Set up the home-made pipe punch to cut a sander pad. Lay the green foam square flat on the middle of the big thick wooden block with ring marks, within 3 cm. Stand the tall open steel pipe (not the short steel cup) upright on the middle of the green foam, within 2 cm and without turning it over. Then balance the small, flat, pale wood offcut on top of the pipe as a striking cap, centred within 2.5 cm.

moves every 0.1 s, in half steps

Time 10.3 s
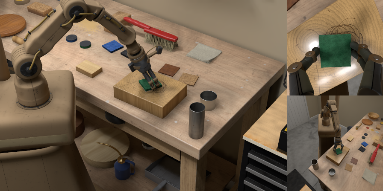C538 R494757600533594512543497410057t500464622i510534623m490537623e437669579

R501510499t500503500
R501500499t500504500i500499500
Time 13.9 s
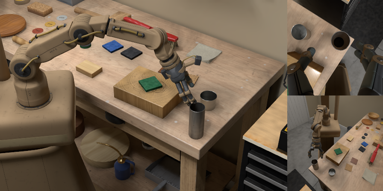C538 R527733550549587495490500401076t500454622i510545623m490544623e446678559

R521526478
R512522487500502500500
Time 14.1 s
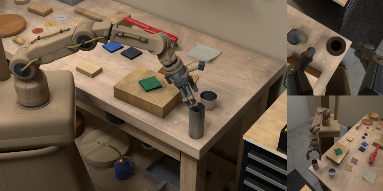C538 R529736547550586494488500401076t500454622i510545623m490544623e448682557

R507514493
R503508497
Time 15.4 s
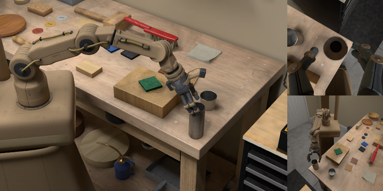C538 R530742547550587493487500401065t500460623i510539623m490539623e449685557

R501510499
R501510499
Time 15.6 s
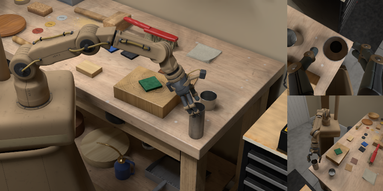C538 R530743547550587493487500401066t500460623i510540623m490540623e450685557

R503510497
R503512497
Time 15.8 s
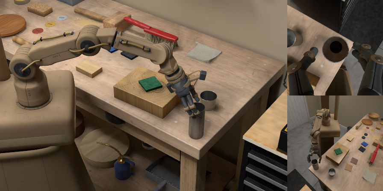C538 R530744547550587493487500401066t500460623i510540623m490540623e450686557

R501512499
R501510499
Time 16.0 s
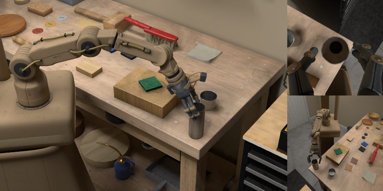C538 R530746547550587493487500401066t500460623i510540623m490540623e450687557

R501510499
R503510497
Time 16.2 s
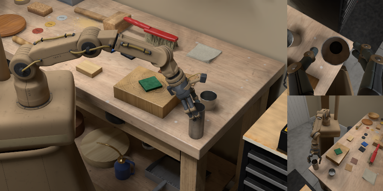C538 R531747547550587493487500401066t500460623i510540623m490540623e451687557

R501510499
R500510497
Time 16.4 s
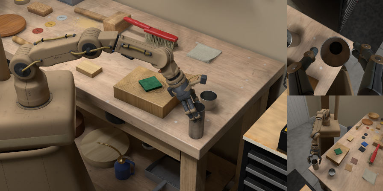C538 R531748547550587493487500401066t500460623i510540623m490540623e451688557

R500506497
hold
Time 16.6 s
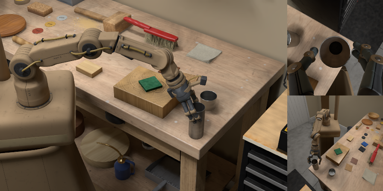C538 R531749547550587493487500401066t500460623i510540623m490540623e451688557

hold
Rt500503500i500497500m500498500
Rt500509500i500492500m500492500
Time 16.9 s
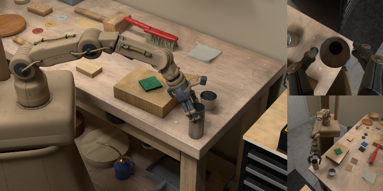C538 R531749547550587493487500401063t500461623i510538623m490539623e451688557

Rt500512500i500488500m500489500
Ri500488500m500488500
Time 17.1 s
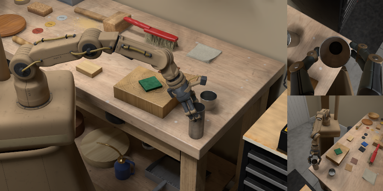C538 R531749547550587493487500401049t500469623i510531623m490532623e451688557

Rt500501500i500499500m500499500
Rt500506498i500497499m500497499
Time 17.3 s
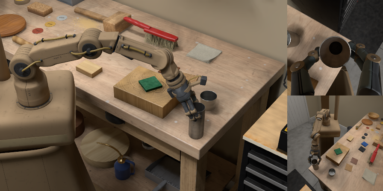C538 R531749547550587493487500401048t500468623i510530623m490531624e451688557

Rt500513497i500493498m500492498
Rt500516496i500489498m500488498
Ri500489498m500488498
Rt500517496i500486497m500485497
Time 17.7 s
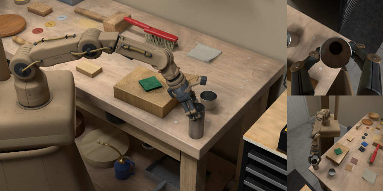C538 R531749547550587493487500401044t500471622i510528623m490530623e451688557

hold
Ri500487498
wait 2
R499492501
